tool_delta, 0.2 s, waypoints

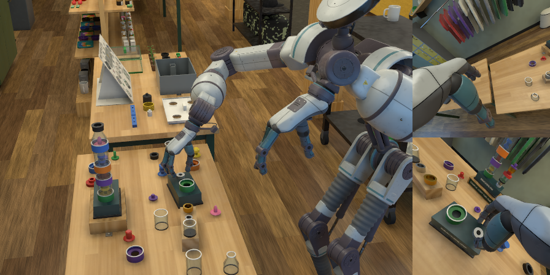R -115 1038 1763, 1 100 0, -88 1 -48, 45, tips 21 25 153, 34 90 155, 9 89 155. L 188 620 1106, -1 100 -1, 90 1 43, 119, tips 22 14 152, 30 -130 154, 6 -130 154. Base. Camera 1123, 0 45 89, 100 1 0

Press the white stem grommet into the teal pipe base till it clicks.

R500501495500500500497t500501500i500499500m500500500 L500500500 B500500500
